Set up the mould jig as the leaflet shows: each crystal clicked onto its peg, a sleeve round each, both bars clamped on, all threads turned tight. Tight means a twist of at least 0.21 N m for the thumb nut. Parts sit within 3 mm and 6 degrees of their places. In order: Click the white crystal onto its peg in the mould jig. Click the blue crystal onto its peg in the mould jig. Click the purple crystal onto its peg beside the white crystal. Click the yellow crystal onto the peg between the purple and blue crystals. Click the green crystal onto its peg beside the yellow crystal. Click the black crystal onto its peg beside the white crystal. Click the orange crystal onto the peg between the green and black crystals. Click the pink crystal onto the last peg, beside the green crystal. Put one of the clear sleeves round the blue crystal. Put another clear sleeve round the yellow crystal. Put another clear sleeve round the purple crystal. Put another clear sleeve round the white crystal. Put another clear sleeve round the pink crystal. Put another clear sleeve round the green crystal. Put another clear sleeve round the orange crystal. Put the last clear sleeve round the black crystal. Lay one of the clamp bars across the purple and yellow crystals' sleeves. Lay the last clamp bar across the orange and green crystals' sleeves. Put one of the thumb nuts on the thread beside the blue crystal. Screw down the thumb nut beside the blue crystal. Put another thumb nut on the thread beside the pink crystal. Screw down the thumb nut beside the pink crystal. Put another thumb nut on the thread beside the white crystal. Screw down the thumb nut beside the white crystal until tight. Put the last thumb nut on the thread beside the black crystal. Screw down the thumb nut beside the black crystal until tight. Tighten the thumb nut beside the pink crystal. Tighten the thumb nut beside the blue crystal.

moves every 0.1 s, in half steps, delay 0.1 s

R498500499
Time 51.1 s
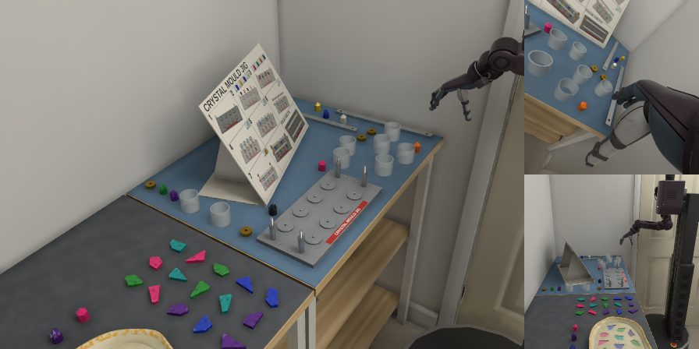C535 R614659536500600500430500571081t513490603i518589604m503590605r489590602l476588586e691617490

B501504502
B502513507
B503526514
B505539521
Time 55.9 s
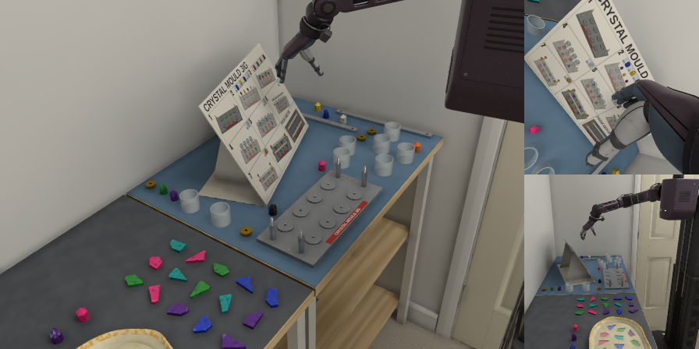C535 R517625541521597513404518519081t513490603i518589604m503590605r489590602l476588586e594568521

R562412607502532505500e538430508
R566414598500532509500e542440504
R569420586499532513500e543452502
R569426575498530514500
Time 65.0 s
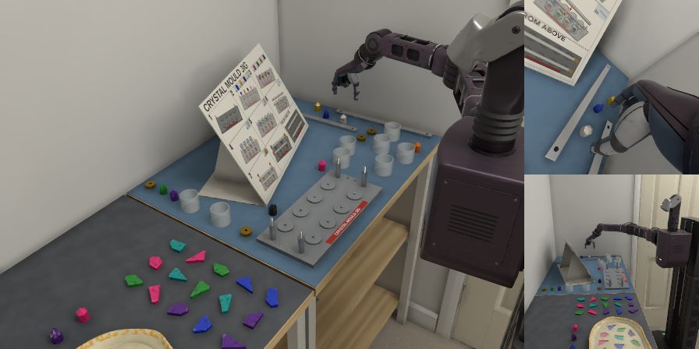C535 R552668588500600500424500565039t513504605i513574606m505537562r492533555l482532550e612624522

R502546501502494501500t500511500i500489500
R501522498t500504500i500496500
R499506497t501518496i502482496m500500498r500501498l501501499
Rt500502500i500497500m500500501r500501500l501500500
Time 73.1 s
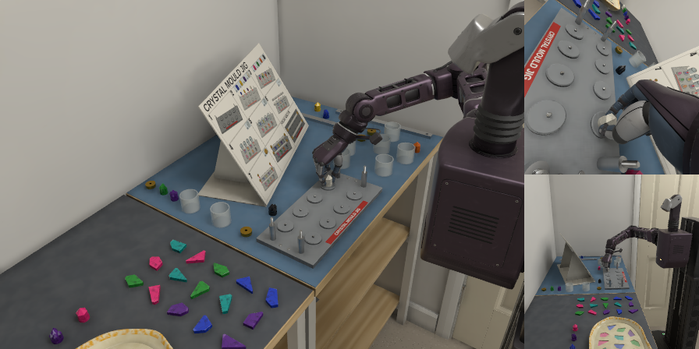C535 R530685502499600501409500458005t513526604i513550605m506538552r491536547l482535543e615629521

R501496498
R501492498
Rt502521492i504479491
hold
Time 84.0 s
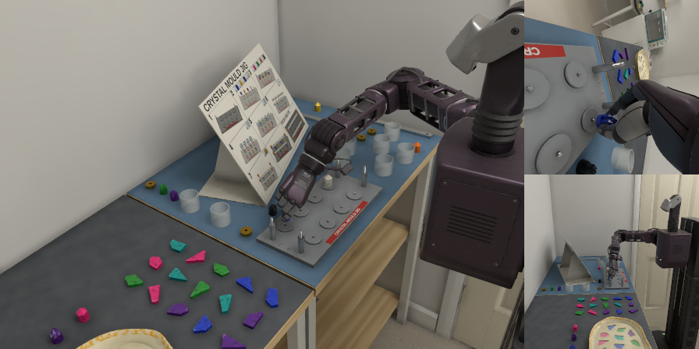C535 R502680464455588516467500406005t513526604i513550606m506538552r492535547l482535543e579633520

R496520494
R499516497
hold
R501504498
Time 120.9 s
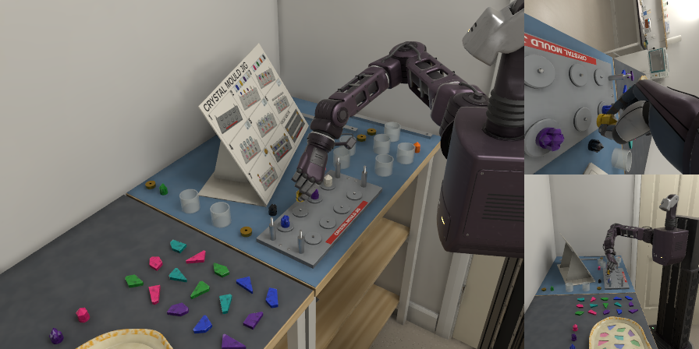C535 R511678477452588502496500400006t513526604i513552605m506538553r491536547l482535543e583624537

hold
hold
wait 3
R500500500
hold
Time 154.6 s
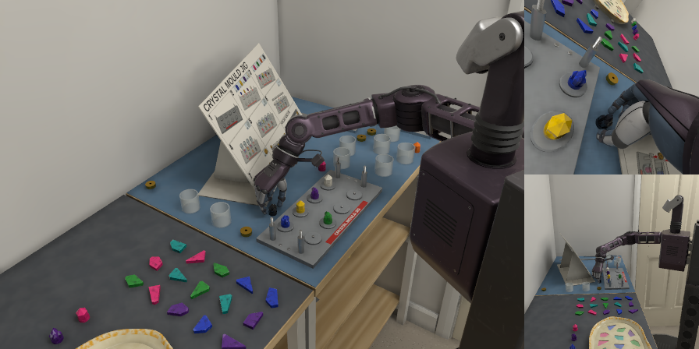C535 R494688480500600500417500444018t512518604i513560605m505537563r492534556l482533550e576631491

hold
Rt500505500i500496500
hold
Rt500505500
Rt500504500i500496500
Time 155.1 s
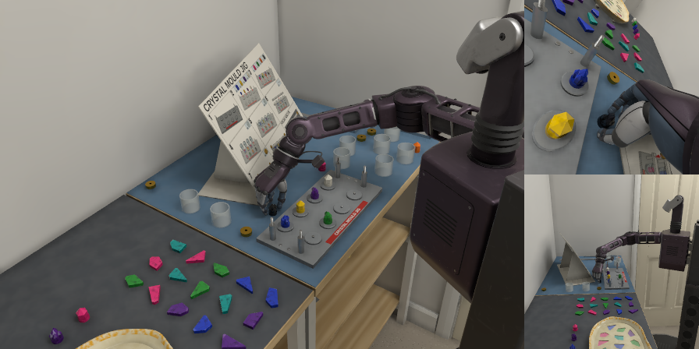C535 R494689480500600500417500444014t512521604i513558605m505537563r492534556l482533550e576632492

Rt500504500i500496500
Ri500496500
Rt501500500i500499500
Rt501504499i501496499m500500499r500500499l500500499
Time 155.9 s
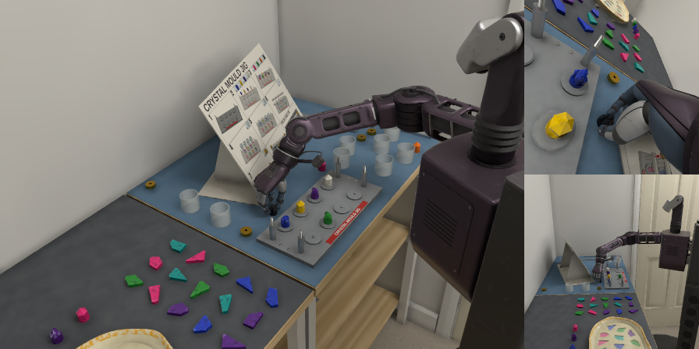C535 R494689481500600500417500444008t513525604i513554605m505537560r492534553l482533548e576632492

Ri501495499r500500498
Rm500500498l500501498
Rt500505499r500501498
Rm500500499
Rt500506499m500500499
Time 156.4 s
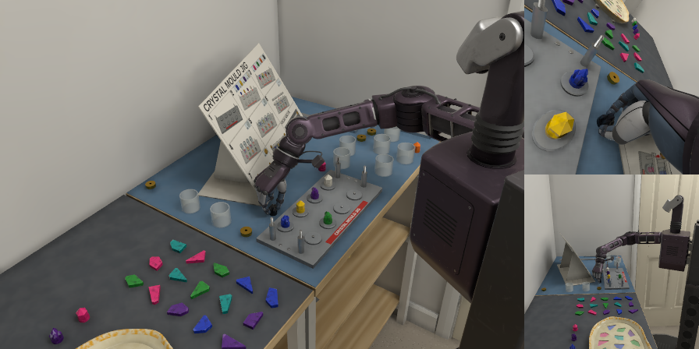C535 R494689481500600500417500444008t513525604i513554605m505537557r492534551l482534546e576632492

Ri501494498l500500499
Rt501507498m500500499r499501499
Ri501493498
hold
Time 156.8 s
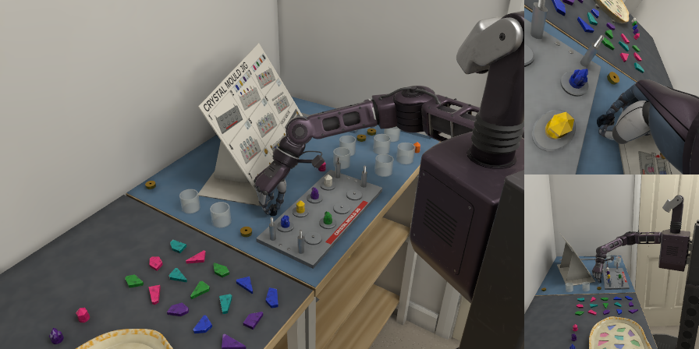C535 R494689481500600500417500444008t512525605i513554605m505537556r492535550l482534545e576632492

Rt501507498m500501499r500500499
hold
R503484497t501508498l500501499
R507458499i500492498m500500499
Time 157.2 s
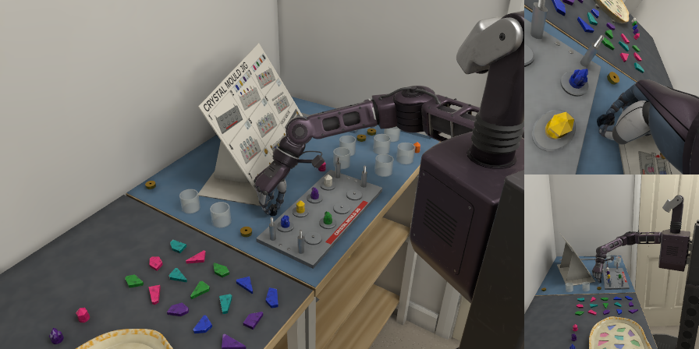C535 R494689481500600500417500444008t512526604i513554605m505538555r491535549l482534545e576632492

R523438502r500501499
R548430506i501492498m500500499
R569440512t501509498i501491498m500500499
R589460516t502510497i502490497r500500499l501500499e585464530
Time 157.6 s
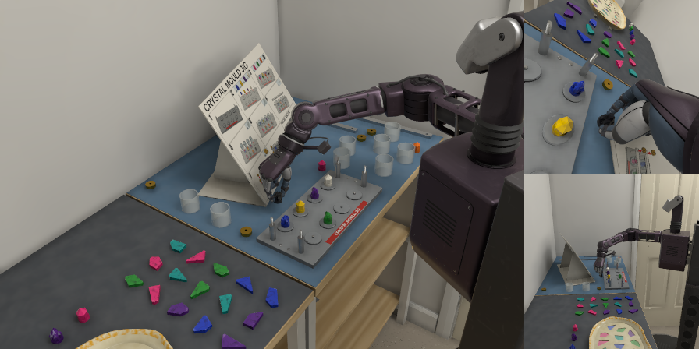C535 R499678481500600500417500444008t512526604i513554605m505538554r491536548l481535544e583625495

R598482516m500500499e596474526
R605492516e605486521
R605500516t501510497e604496514
R602504517
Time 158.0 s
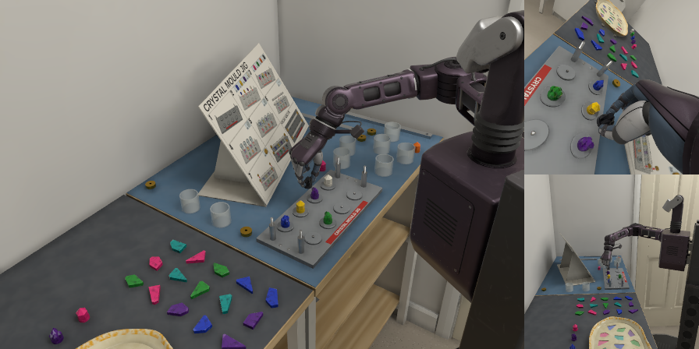C535 R518672485499600500417500444007t513526604i513554605m506538553r492536547l482535543e602620500

R597510518
R592518515
R572528511
R546536505
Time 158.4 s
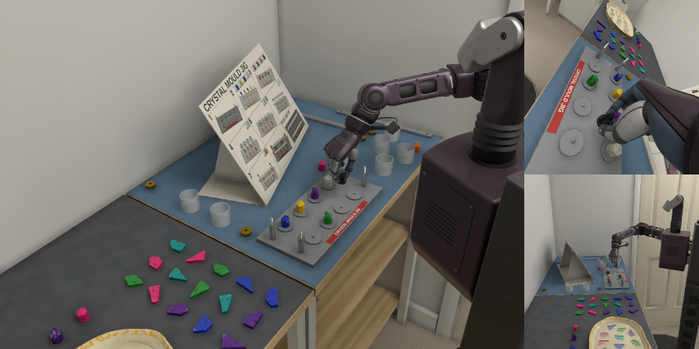C535 R539674489499600500417500444007t513526604i513554605m506538553r492536547l482535543e622621501

R523530504
R507516499
hold
R499500497
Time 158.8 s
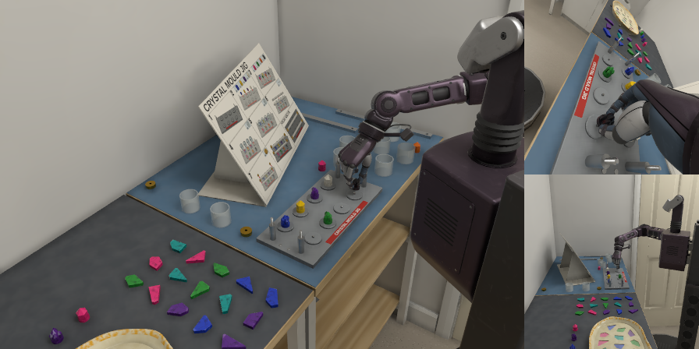C535 R546680490500600500417500444007t513526604i513554605m506538553r492536547l482535543e628625500

hold
R498504499e499496502
R498512499e496502500
R496518500e497504501
R498518499
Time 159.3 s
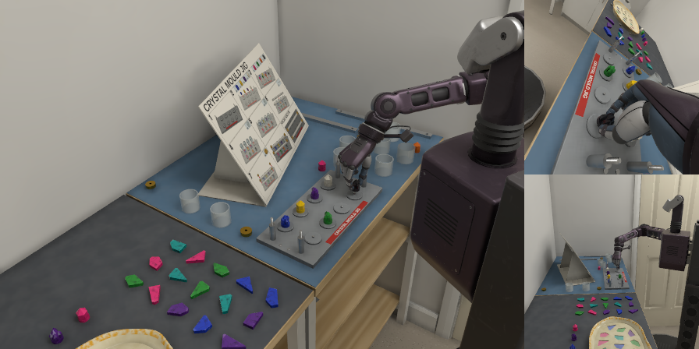C535 R545681490500600500417500444007t513526604i513554605m506538553r492536547l482535543e628625500

R498510499
R499504497
hold
hold
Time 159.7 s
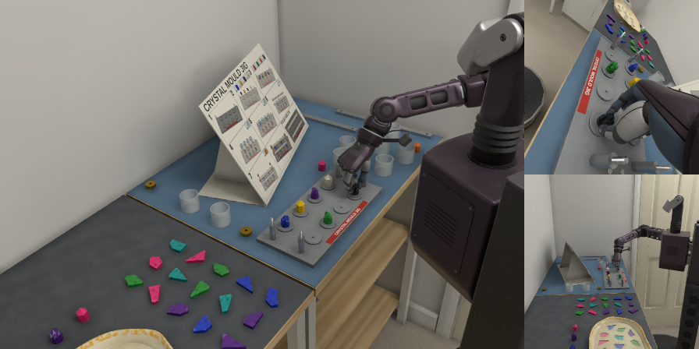C535 R545684491500600500417500444007t513526604i513554605m506538553r492536547l482535543e627626500

hold
R499504497t502516495i502485495
R498510499t503520493i503481493
R498512499
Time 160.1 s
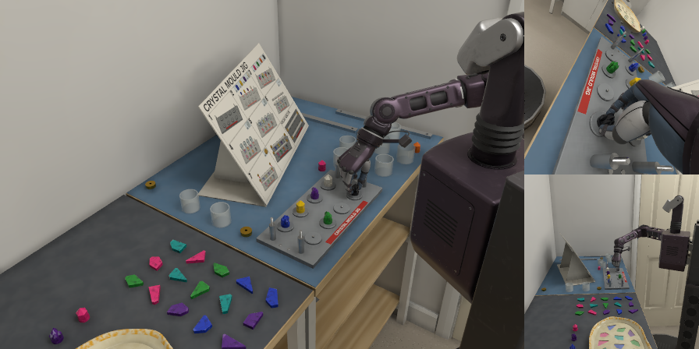C535 R545684491500600500417500444007t513526604i513553605m506538553r492536547l482535543e627626500

R499514497
R501518498
R501518498
R501510498
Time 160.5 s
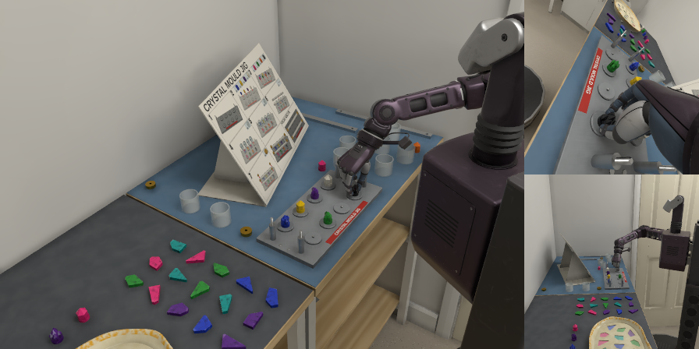C535 R545685491499600500417500444006t512527604i515553605m506538553r492536547l482535543e627627500

R501502498
R501496498
R499492497
R499492497
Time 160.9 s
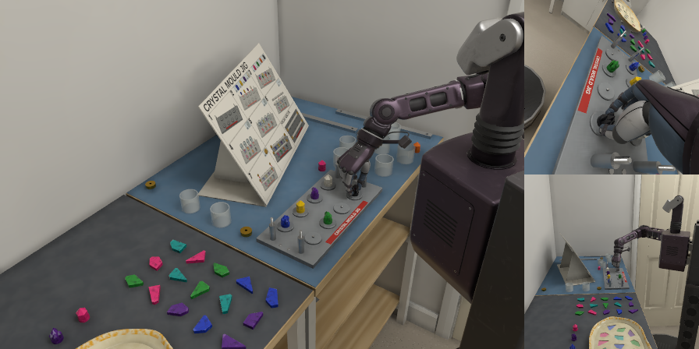C535 R545685491500600500417500444006t513527604i515553605m506538553r492536547l482535543e627627500

Rt504518493i501483493
Rt504520492i502481492
hold
hold
R500498496
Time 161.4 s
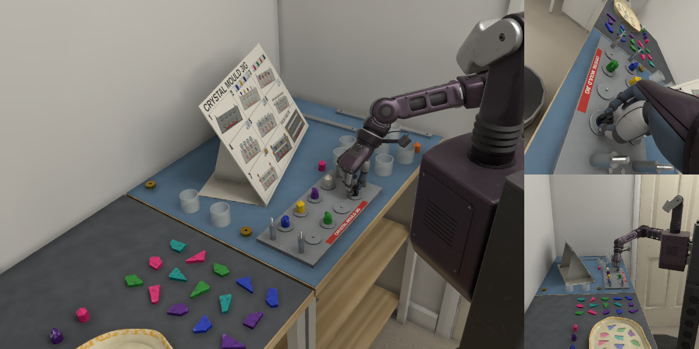C535 R545684491500600500417500444006t514527604i517553605m506538553r492536547l482535543e627626500

hold
hold
hold
Rt502512496i498487495
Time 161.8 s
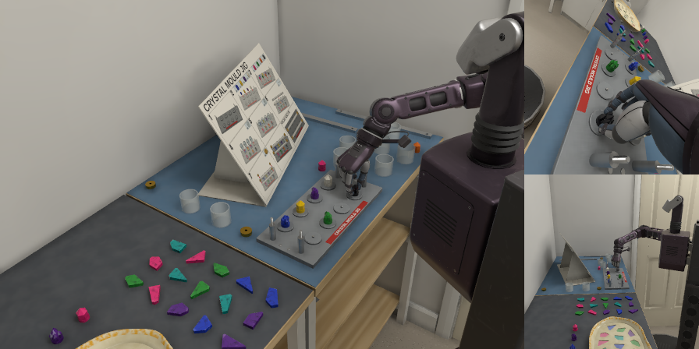C535 R545684491500600500417500444006t513527604i518553605m506538553r492536547l482535543e627627500

R501494494t500502500i499498500
Rt501498500i501502500
R502494496t501498500i501503500
Ri501502500
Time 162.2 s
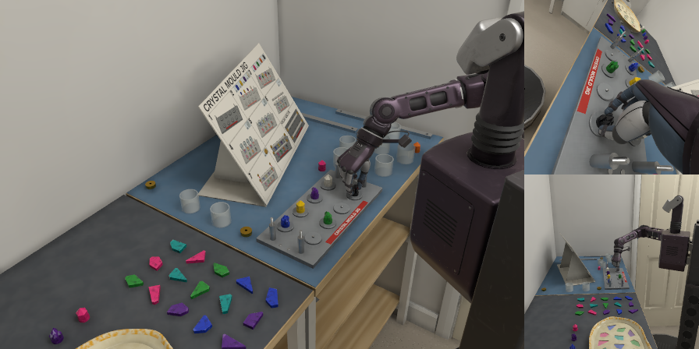C535 R545684491500600500417500444009t513525605i518555606m506538553r492536547l482535543e627626500

Ri501501500
R498500499t500498500i501500500
Rt500497500i498500500m500499504r500499504l500498502
R499488497t500494500i497504500m500500505r500499503l500498504
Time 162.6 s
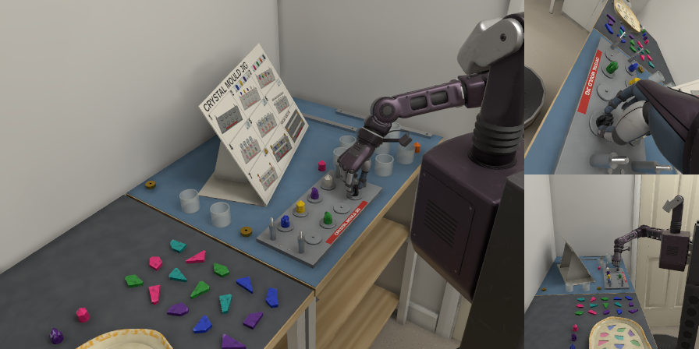C535 R545684491500600500417500444011t513524604i519556605m506538553r492536547l482535543e627626500

R499460497t499495500i495504500m500500506r500498504l500499503
R505432504500504500500m500500505r500499504l500500502
R520416518500516500500m500499504r500499504l500500501
R538422537500528500500i499501500m500499503r500500504l500500501e553458484
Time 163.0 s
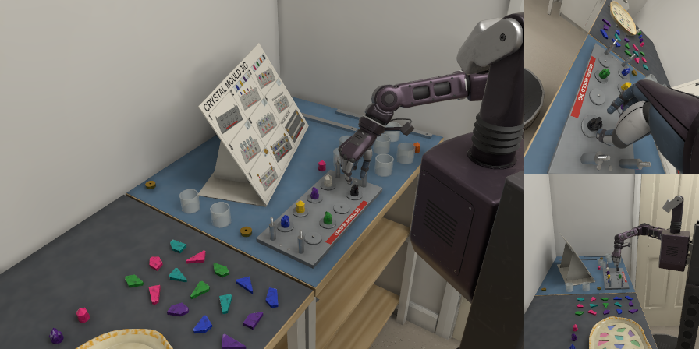C535 R546674492500600500416500446018t513518604i514560605m506537560r492534552l482533546e629623500

R560442556500534500500r500500502l500500501e567468478
R572466570500536500500l500500501e573486474
R578484575500536500500l500500501e570500472
R579492577501534498500l500500501e561502472
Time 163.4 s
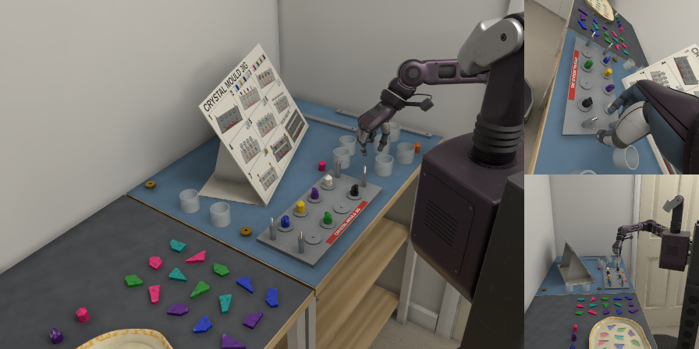C535 R559663504499600500405499468018t512518604i513561605m506536562r492534555l482533548e642617496

R579496577501534498500l501500501e557504471
R577498577501534498500l501500501
R577502577501536498500l500500501
R577506577501536498500l500500501
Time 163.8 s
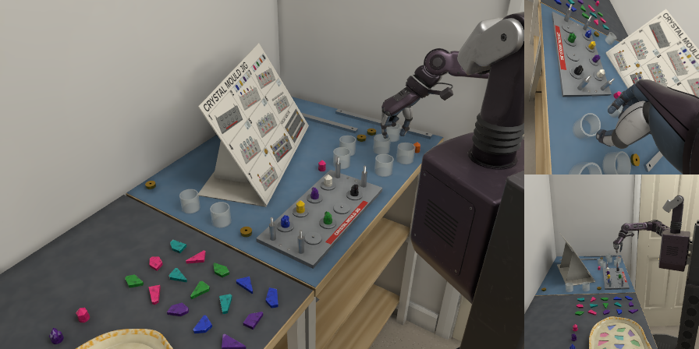C535 R576663521500600500400500492018t512518604i513561606m506536562r492534555l482533549e653618490

R577512577500536500500l500500501
R575524573500534500500
R564542562503532499500e516514490
R552556550503530499500e509514495
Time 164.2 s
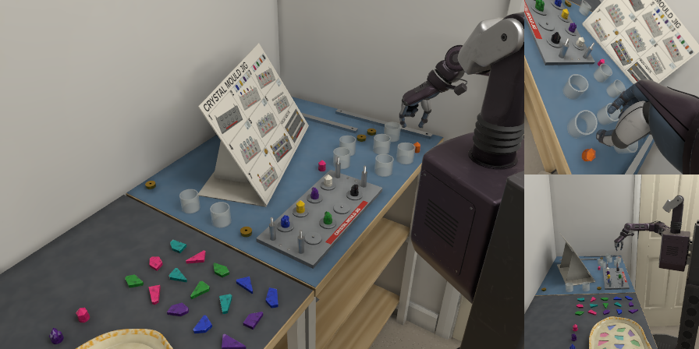C535 R592667537500600499402500518018t512518604i513561605m506536562r492534555l482533550e659621486

R529558528501524498500e506516496
R512546512501518498500e503512497
R501524503
hold
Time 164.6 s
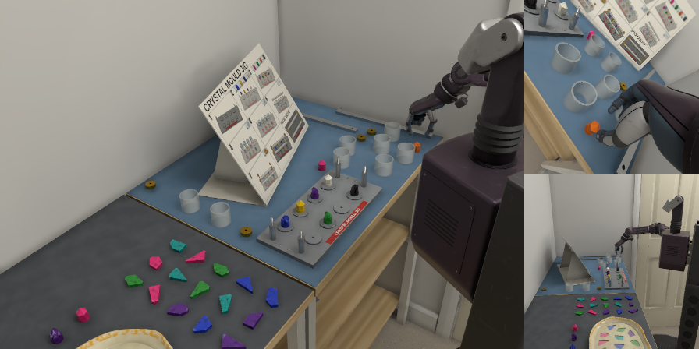C535 R598678543500600500406500533018t512518604i513561605m506536562r492534555l482533550e660623486

hold
R499498497
R499502497
R498514499
R498528499502500501500
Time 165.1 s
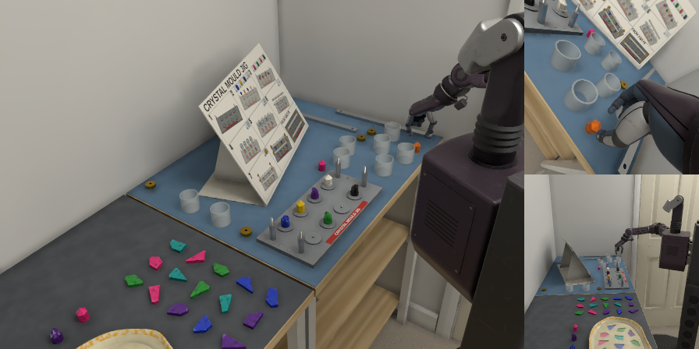C535 R598678543500600500406500533018t512518604i513561606m506536562r492534555l482533550e660624485

R500538500
R501540498
R499534497
R496524498
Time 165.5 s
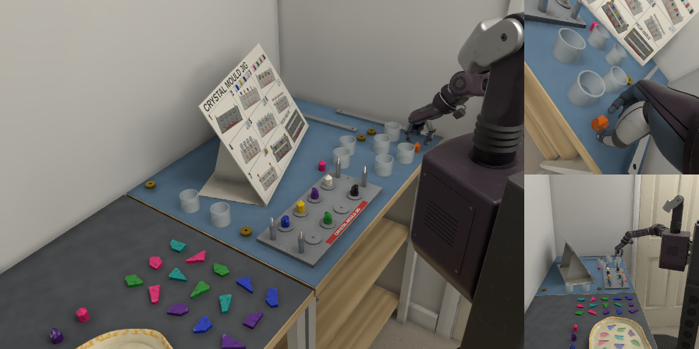C535 R598685543500600500406500533018t512518604i513561605m506536562r492534555l482533550e660626486

hold
R499502497
Rt500503500i499496500
Rt500505500i499495500
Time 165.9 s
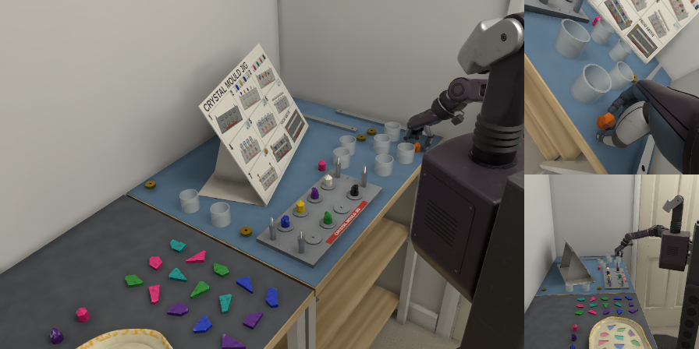C535 R598689543500600501406500533018t512518604i513561605m506536562r492534555l482533550e659628486

Ri500494500
Rt500504500i500494500
Rt500504500i501494500
Ri501494500
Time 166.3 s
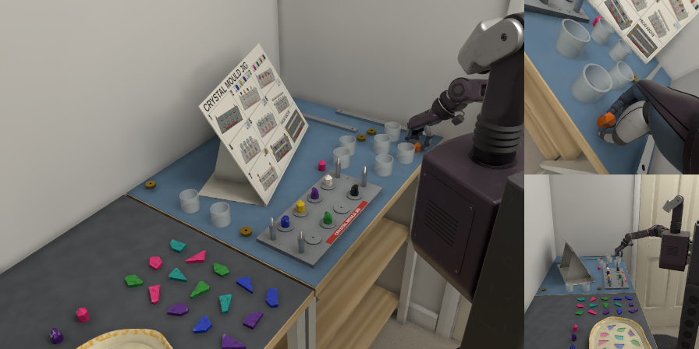C535 R598689543500600501406500533010t513523604i513555606m506536562r492534555l482533550e659628486

Rt500504500i501494500
Rt500502499i500496498
Rt501507498i501492497m500500499r500500499l500500499
Rt501511497i502489496m500500497r500500497l501500498
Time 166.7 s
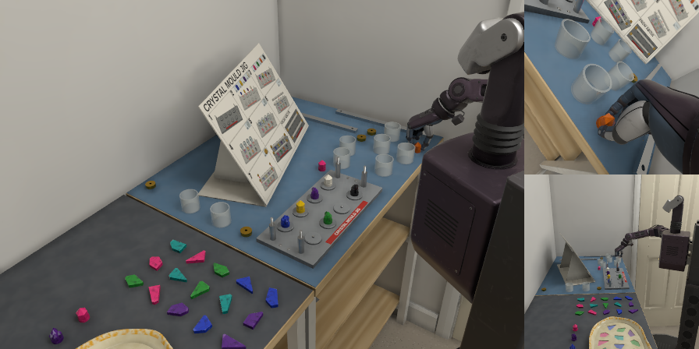C535 R598689543500600501406500533007t513524605i513551606m506536562r492534555l482533550e659628486

Rt501511497i502490497
Rt501511497m500500497l501500498
Rm500500497r500500498l500500498
Rr500500498
